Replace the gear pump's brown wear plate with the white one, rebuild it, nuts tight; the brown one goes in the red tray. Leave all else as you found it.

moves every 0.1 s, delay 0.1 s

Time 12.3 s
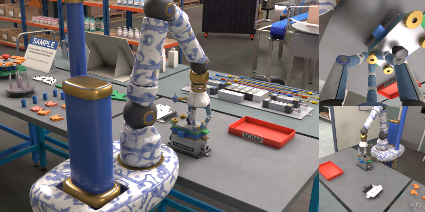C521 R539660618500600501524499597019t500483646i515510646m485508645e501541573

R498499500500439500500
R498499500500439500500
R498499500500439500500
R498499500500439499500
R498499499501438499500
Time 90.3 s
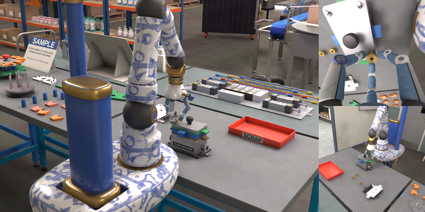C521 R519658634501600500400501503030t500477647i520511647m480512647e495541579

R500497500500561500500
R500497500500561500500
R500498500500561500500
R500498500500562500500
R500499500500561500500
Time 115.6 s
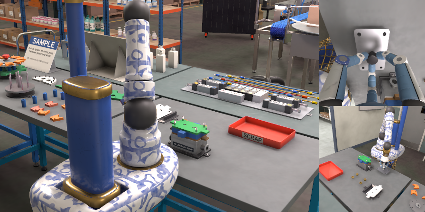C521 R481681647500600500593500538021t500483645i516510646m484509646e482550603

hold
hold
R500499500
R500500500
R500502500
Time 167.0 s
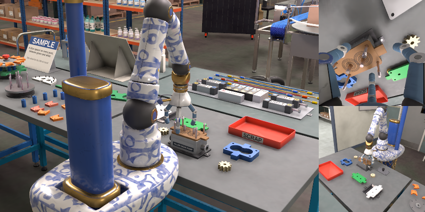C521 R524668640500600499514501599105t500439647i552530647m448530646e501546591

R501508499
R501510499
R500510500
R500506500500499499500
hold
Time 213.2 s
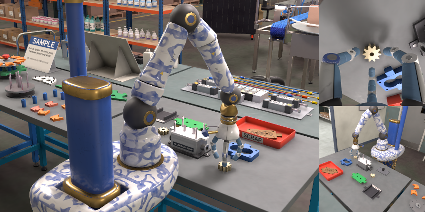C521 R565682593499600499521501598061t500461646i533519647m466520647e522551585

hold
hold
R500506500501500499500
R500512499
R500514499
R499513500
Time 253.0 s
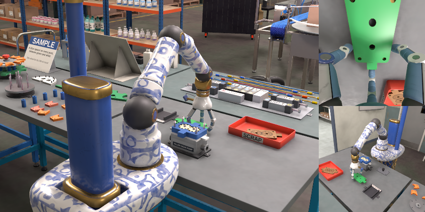C521 R551685678500600500593500538087t500442647i549528647m465520647e513575625

Rt500517499i480488498m513493496
Rt500523497i473484495m519490493
hold
Ri478484495
hold
Ri478483495
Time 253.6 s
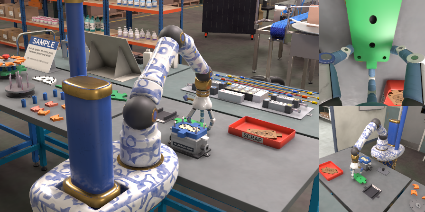C521 R551685678500600500593500538076t500448646i543527647m469518646e513575625

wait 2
R500493500
R500484499
R500472497
R499463495
R499460491
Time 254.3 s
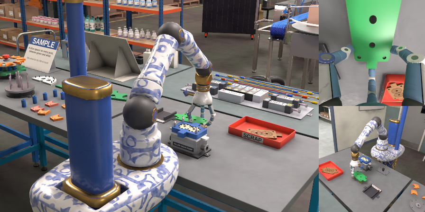C521 R551675677500600500592500538076t500448646i543527647m469518646e511569621

R498464487
R498475487
R499484490i479482495
R499486486
R498482479
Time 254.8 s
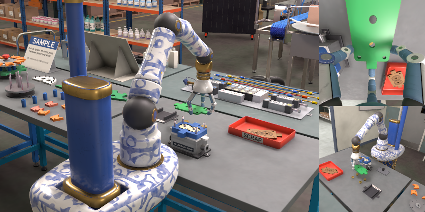C521 R550662671500600500593500538076t500448646i544527647m470518646e508560613

R496479467
R495479457
R495483450
R495488448
R495492447
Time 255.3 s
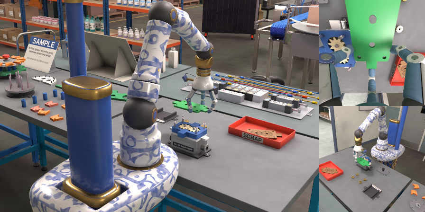C521 R547654648500600501592499538076t500448646i544527647m470518646e503548595

R494495447
R494499450
R496504457
R498508471
R499510485
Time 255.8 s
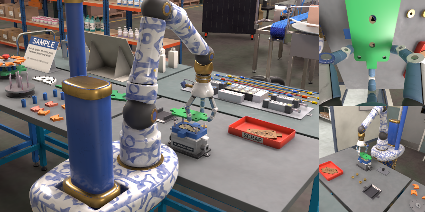C521 R544654625500600501593500538076t500448646i544527647m470518645e499542580

R499507494
hold
hold
hold
hold
R502501500500499500500
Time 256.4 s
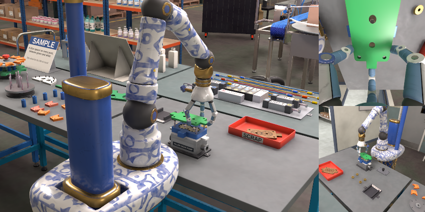C521 R544656624500600500593500538076t500448646i544527647m470518645e499542580

R503503499
R502505499500499500500
R501505499
R500505500i479481495m516492495
R500505500
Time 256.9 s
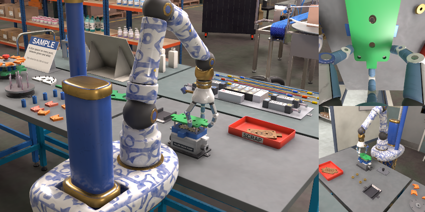C521 R545658623500600500592500539076t500448646i544527647m470518645e500543582

R500505500
R500505500
R500506500
R500506500
R500505500
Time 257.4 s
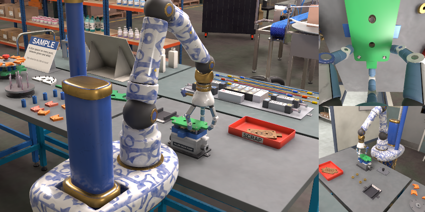C521 R545661624500600500592500539076t500448646i544526647m470518646e501543584

R500505500
R500506500
R500506500
R500505500
R500505500
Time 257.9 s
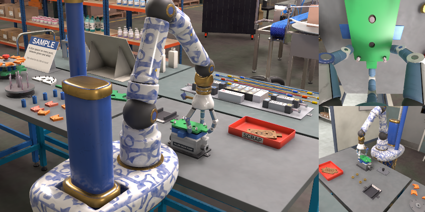C521 R545665624500600500592500539076t500448646i544526647m470518646e503544586

R500505500
R500505500
R500500500
R500499500i478483495m514492496
hold
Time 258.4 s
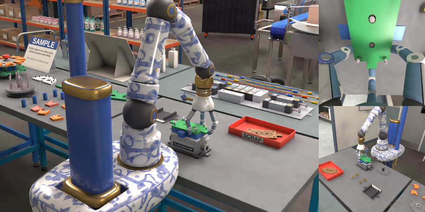C521 R545665624500600500592500539076t500448646i544526647m470518646e503544586

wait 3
Rt500513499i484487497m510494497
Rt500504500i495496500m503498499
Rt500499500i501500500m499500500
Rt500499500i501501500m499501500
Rt500498500i501501500m498501500
Rt500498500i502501500m498501500
Rt500494500i505502500m493504500
Rt500490500i510505500m483509501
Rt500492500i508504500m481511501
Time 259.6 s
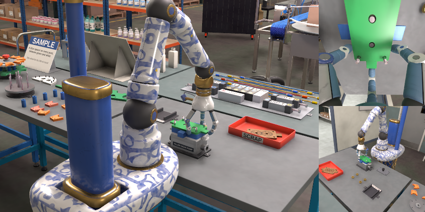C521 R545665624500600500592500539088t500442646i549529647m465520646e503544586

Rt500497500i503501500
Rt500502500
Rt500503500i498499500
R500499500
R500493500
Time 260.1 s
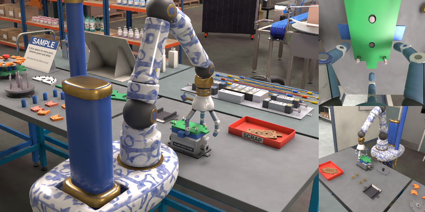C521 R545665624500600500592500539106t500438646i553531647m448530647e503544586

R500486500t500504500i498498500m502499500
R499481500t500510500i493496500m507496500
R498480501t500511500i490494500m509494500
R497483502t500509500i490494500m510494500
R493485503t500506500i490494500m510494500
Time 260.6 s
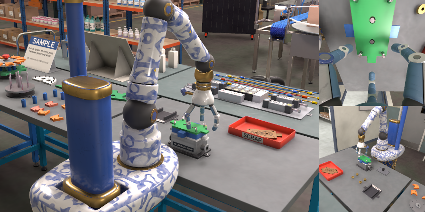C521 R544657624500600500592500539089t500448646i546527647m454526647e499542581

R483483506i490494500m510494500
R472482510t500504500i490494500m510494500
R461485514t500509500i489494500m511494500
R454490517t500512500i489494500m511494500
R450496518t500512500i490494500m507497500
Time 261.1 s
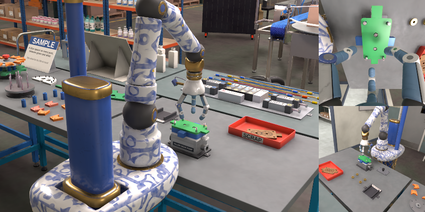C521 R531649629501600500592500539061t500457647i532518647m469518647e493540574

R449500518t500512500i495497500m505497500
R450503518500501501500t500501500i498499499m503498499
R450506518t500505499i492495497m510494497
R451511518t500502500i499499500m502499500
R453515517t500504499i496498499m504498499
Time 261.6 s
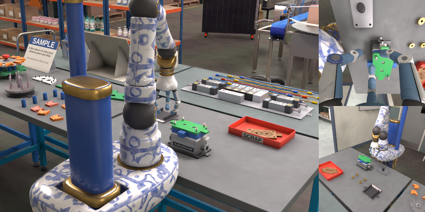C521 R505651638501600499592499538039t500469646i522513645m478512646e489540577

R458520515t500510497i490494496m510494496
R465522513t500500501i501501500m499501500
R476519509t500505499i495497498m505497498
R485515505t500497502i507504503m492504503
R490515503m494503502
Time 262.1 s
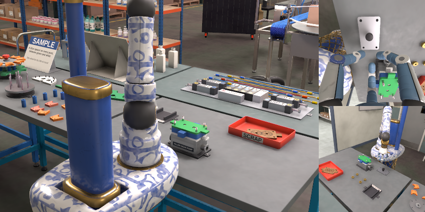C521 R487660645501600499592500538028t500475646i518510644m483510644e487543587

R490519503
R491527503500501500500
R492533503
R494528502
R497519501
